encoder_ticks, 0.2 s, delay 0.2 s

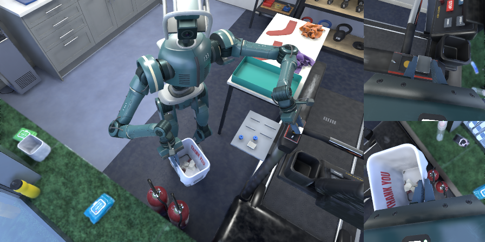R joints 21 47 -16 130 -135 99 35, 437 -271 1024, 47 4 -88, 8 -100 0, 5. L joints 96 47 -88 99 -126 90 79, 591 285 1147, 57 33 -75, 49 -87 -2, 35. Torso joints 474. Base. Camera 807 -414 1990, -50 24 -83, 46 89 -2
2290,2588,1866,3524,508,3177,2444,5,3137,2580,1049,3176,614,3066,2952,35,474,0,0,2048

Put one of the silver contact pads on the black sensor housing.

2289,2589,1869,3525,511,3176,2444,4,3134,2582,1047,3182,611,3066,2957,0,474,0,0,2048
